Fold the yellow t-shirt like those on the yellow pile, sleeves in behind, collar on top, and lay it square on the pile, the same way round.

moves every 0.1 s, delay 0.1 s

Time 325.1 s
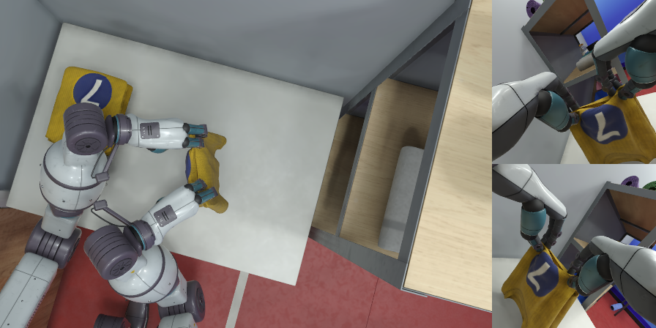C586 R473769254536591523578458546002t524548652i533570654m506572654e455829177 L466768285544590502411544487003t520451652i528428654m505428655e372808222

R493497505500489501500e516498501 L480498502500489500500m501512494e462501504
R492497505500489501500e514498501 L481498502500489500500e462500504
R492497505500489500500e509500500 L481498502500490499500e463498504
R491497505500489500500e502501499 L480498501500490499500e465497503
R491498505500490501500e499501499 L480498501499490500500e473500500
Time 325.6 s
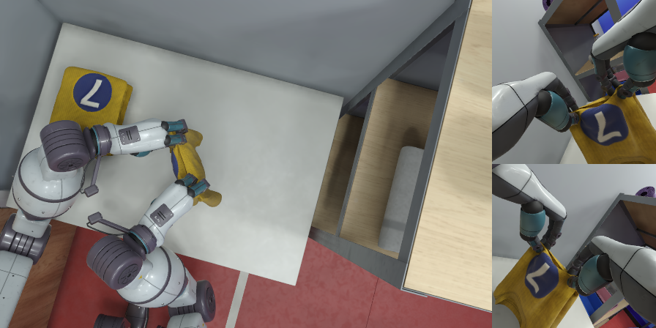C586 R468767257530591529567458561002t524548652i533570654m506571654e463828177 L456767286543590510415544470003t520451652i528428654m505428655e352808224

R491498505500490501500 L480498501499490500500
R491497506500490501500 L481498500500490500500
R491498506500490501500e510498501 L481498500500490500500
R490498506501490501500e521496503 L481498500500490501500
R490498506500490501500e516497502 L481498500500490501500
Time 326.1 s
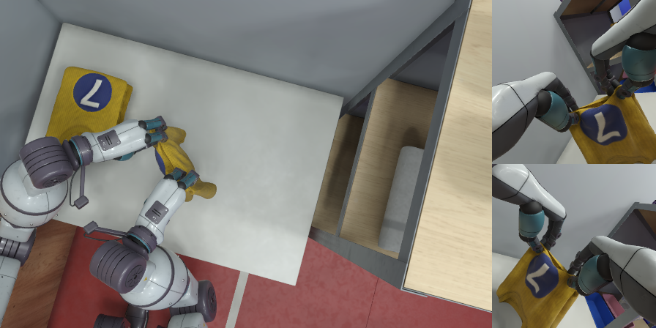C586 R463766260523591534556459572002t524548652i533570654m506571654e464828178 L445766286540590517422543454003t519451652i528428654m505428655e342810222

R490498506500491501500e504499502 L482499500499490501500
R489497506500491500500 L480498500499490500500
R488499505500490500500 L480499499500491500500
R488498505500490501500 L480497499500491501500
R488498506500491501500 L481499498499491501500
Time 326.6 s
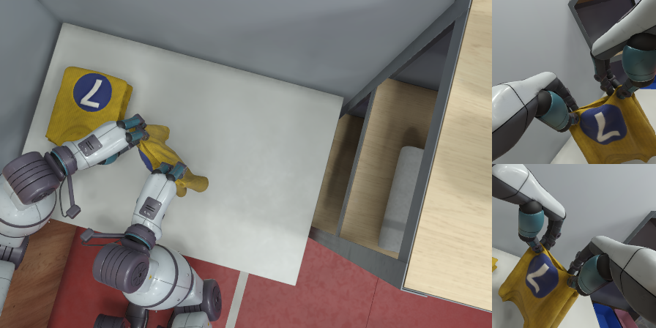C586 R456765263517591537542459581002t525548652i533570654m506571654e467827179 L434765286536590524431543441003t519451652i528428654m505428655e336812219

R487498506499491501500 L481499498499491501500
R487499506499491501500 L480499498500491501500
R486499505500491501500e499499502 L479498499500491501500
R486499505500491501500e510497503 L480498498499491500500
R486498505500491500500e520493505 L481499497499491501500
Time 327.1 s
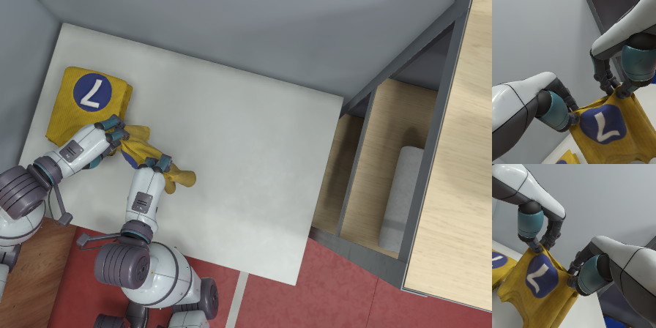C586 R449765266509592538529461587002t525548652i533570654m506571654e465826180 L423764285530591528441541430003t518451652i528428654m505427655e331813216

R486498505500492500500e524491506 L481499497500492501500
R485499505499492501500e525491507 L480499497499492501500
R484499505499492501500e524490507 L479499497499492501500
R485499504499492501500e522490506 L480499498499492501500
R491499502e514494504 L488499498
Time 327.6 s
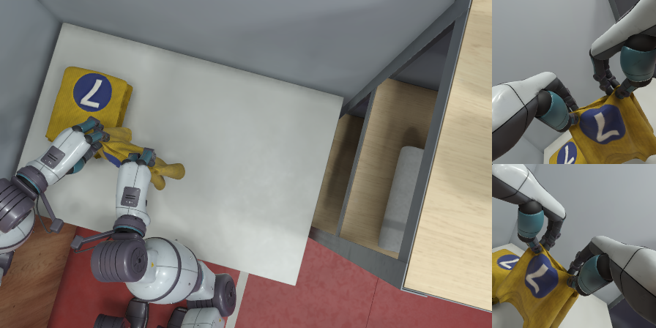C586 R441764269504592538516462591002t525548652i533570654m506571654e477822184 L413764283525592531452540422003t518451652i528428654m505427655e327814214

R497500501500498501500 L497500499500498500500
hold
R501500500
hold
hold
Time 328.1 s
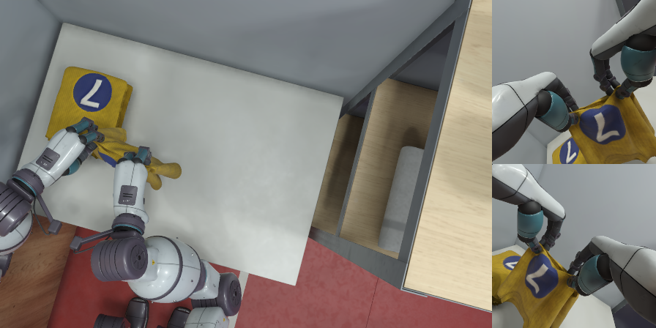C586 R439764269502592538513462592002t525548652i533570654m506570654e481820185 L411764283524592532455540420003t518451652i528428654m505427655e325814213

hold
R501500499
hold
hold
hold
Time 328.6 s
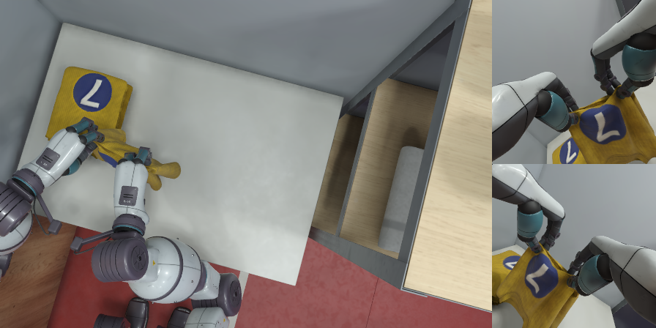C586 R439764269502592538513462592002t525548652i533570654m506570654e481820184 L411764283524592532455540420003t518451652i528428654m505427655e325814213

hold
hold
Le506502500
Le518508497
Le529512494
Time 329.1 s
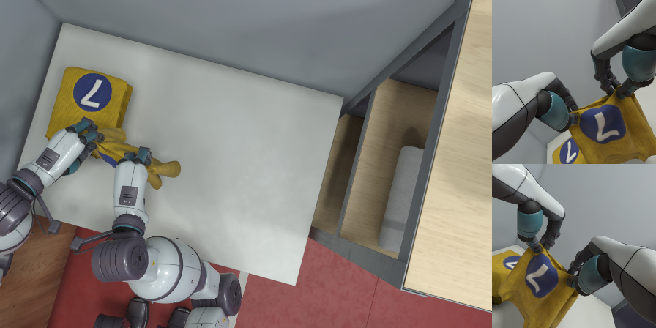C586 R439764269502592538513462592002t525548652i533570654m506570654e481820184 L411764283524592532455540420003t518451652i528428654m505427655e326815213

L500499500e533513492
Le541514491
Le540512491
L501500500e536509492
Le536507492
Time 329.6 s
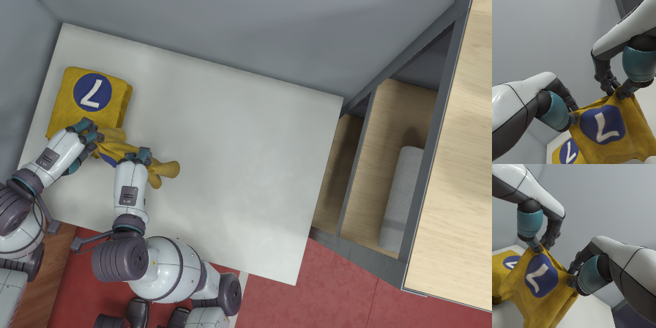C586 R439764269502592538513462592002t525548652i533570654m506570654e481820185 L411764283524592532455540420003t518451652i528428654m505427655e343822209

L501499499e529505493
Le516502497
hold
L499500501500500501500
hold
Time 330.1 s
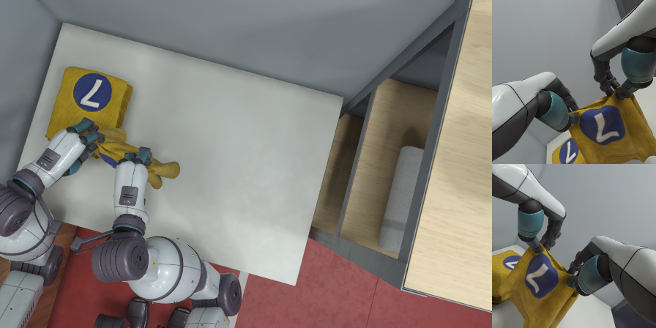C586 R439764269502592538513462592002t525548652i533570654m506570654e481820184 L411764283524592532455539420003t518451652i528429654m505427655e355824206

hold
hold
hold
hold
R493499501499498500500e508494504 L493500499500498500500e485499501
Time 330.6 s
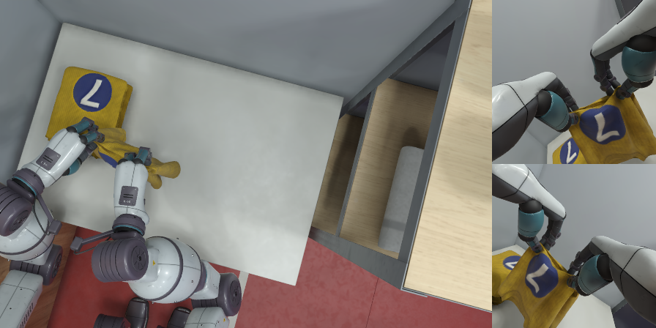C586 R439764269502592538513462592002t525548652i533570654m506570654e481820185 L411764283524592532454539420003t518451652i528429654m505427655e354824207

R486499501499497500500e516488508 L485500497500497500500e469497503
R483498500499496500500e519486510 L481500497499497500500e461495504
R482499499499496501500e518486509 L482501497499497500500e463494504
R484499500499497501500e517485509 L483500497499497500500e473496501
R485500500499497501500e517485509 L483500496499497500500
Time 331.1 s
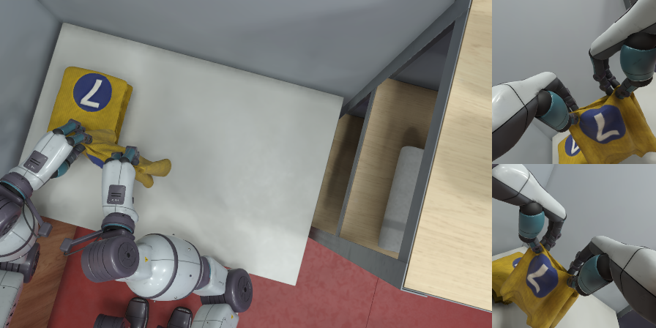C586 R432763269499593537508463593002t525548652i533570654m506570654e488815188 L403764282521592532458538418003t518451652i528429654m505427655e340822208

R485500499499497501500e516484509 L483499497499497500500
R484499499499497501500e514485510 L483500497499497500500
R484499500499496501500e505490508 L482500497499497500500
R484500500499496501500e497495507 L482500497499497501500
R484499500499497501500e500492508 L483499497499497501500
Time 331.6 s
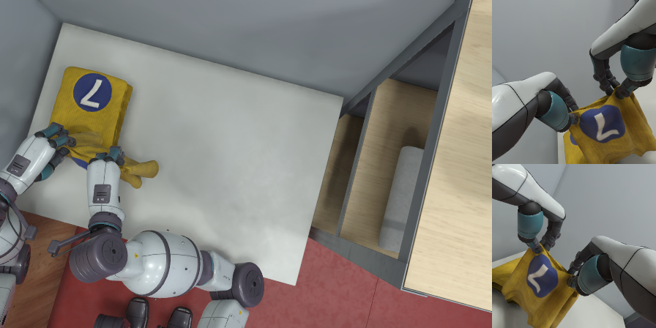C586 R423763269497594535504465594001t525548652i533570654m506570653e495807193 L394764280520593532463537415003t518451652i528429654m505427655e334822207

R484499499499497500500e506487509 L483499497499497500500
R484499499499497500500e503489508 L483500496499497500500
R484500499499497501500e497494507 L483500496498497501500
R484500500499497501500e500492508 L483500497499497501500
R485499500499497500500e506486509 L484500498499497501500
